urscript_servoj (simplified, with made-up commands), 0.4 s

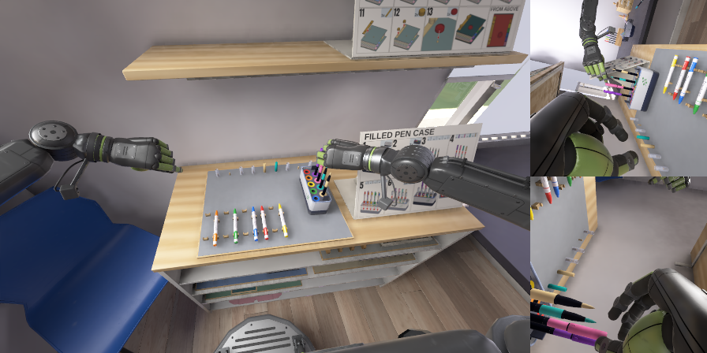R joints 65 78 -74 118 80 -17 -64, 523 -255 212, 85 -2 -52, 7 99 9, 12, tips 22 26 125, 22 62 124, 5 43 114, -9 34 64, -20 35 59. L joints 76 61 -74 91 138 -59 -106, 514 194 226, 47 -42 -78, 37 89 -26, 0, tips 21 -37 125, 21 -66 126, 5 -37 69, -9 -34 64, -20 -36 59. Torso joints 396. Base. Camera 102 -11 586, 69 -9 -72, -13 -99 0
right: servoj([1.1388, 1.3692, -1.2852, 2.0624, 1.3920, -0.2898, -1.1089])
right: rq_move(224)
right: set_thumb([0.022, 0.026, 0.125])
right: set_index([0.022, 0.062, 0.124])
right: set_middle([0.005, 0.043, 0.114])
right: set_ring([-0.009, 0.034, 0.064])
right: set_little([-0.020, 0.035, 0.059])
left: servoj([1.3323, 1.0690, -1.2847, 1.5847, 2.4028, -1.0375, -1.8553])
left: rq_move(255)
left: set_thumb([0.021, -0.037, 0.125])
left: set_index([0.021, -0.066, 0.126])
left: set_middle([0.005, -0.037, 0.069])
left: set_ring([-0.009, -0.034, 0.064])
left: set_little([-0.020, -0.036, 0.059])
set_torso([0.396])
set_base([0.000, 0.000, 0.0000])

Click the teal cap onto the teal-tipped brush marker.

right: servoj([0.9601, 1.2471, -1.1134, 2.1772, 0.5911, -0.5366, -0.3218])
right: rq_move(230)
right: set_index([0.021, 0.061, 0.125])
right: set_ring([-0.009, 0.035, 0.064])
right: set_little([-0.019, 0.034, 0.060])
left: servoj([1.3321, 1.0680, -1.2848, 1.5823, 2.4029, -1.0381, -1.8563])
left: rq_move(254)
left: set_ring([-0.009, -0.033, 0.065])
left: set_little([-0.019, -0.035, 0.059])
set_base([0.000, 0.000, 0.0004])
